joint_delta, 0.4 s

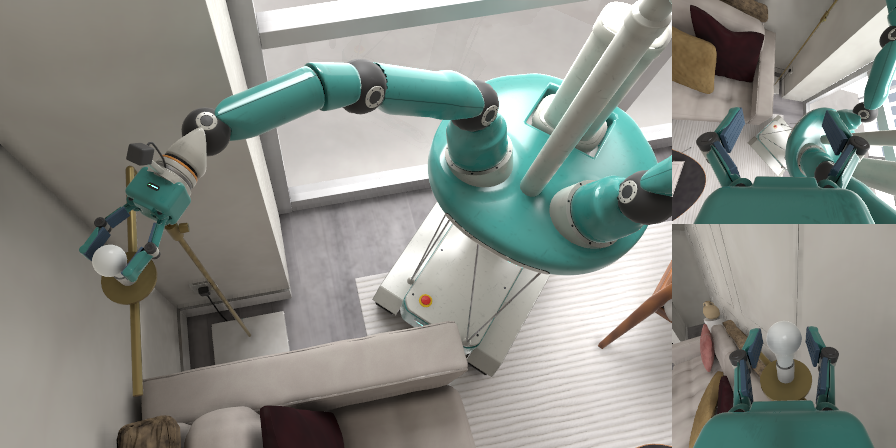R joints 18 39 35 59 30 104, 769 -431 1392, 99 13 4, 13 -99 0, 56. L joints 28 -9 87 36 94 118, 366 289 1335, 36 -72 -60, -67 -64 38, 96. Torso joints 580. Camera 800 -40 2063, -33 -23 -91, -56 83 -1

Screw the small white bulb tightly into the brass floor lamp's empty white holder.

R500501496496501506460
